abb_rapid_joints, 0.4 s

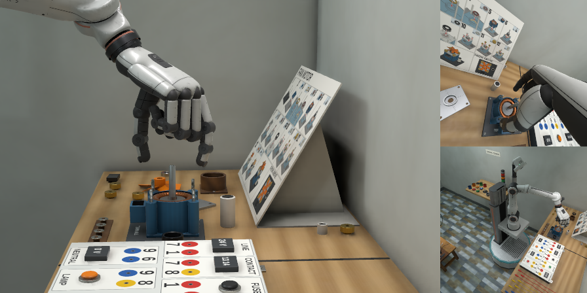R joints -28 -8 110 -49 64 41, 546 168 143, 0 0 -100, 96 -29 0, 60, tips 22 9 177, 21 120 178, 9 62 105, -14 57 94, -30 56 84. Torso joints 302. Base. Camera 672 -1046 390, -4 98 -19, 100 4 0
MoveAbsJ [-28.0,-8.3,109.9,-48.9,63.9,40.9], vmax, fine, tool0;
g_MoveTo 60.2;
Set_thumb [21.5,9.4,176.9];
Set_index [21.3,119.7,178.1];
Set_middle [9.1,62.0,105.0];
Set_ring [-14.0,56.7,94.1];
Set_little [-30.1,55.5,84.3];
Set_torso [302.4];
Set_base [0.0,0.0,0.0];

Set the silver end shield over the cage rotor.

MoveAbsJ [-32.8,-4.0,108.6,-53.4,66.0,49.9], vmax, fine, tool0;
g_MoveTo 36.7;
Set_thumb [21.5,24.3,168.8];
Set_index [23.3,100.2,156.0];
Set_middle [9.1,61.9,105.0];
Set_little [-30.5,55.4,84.5];
Set_base [0.0,-0.2,0.0];
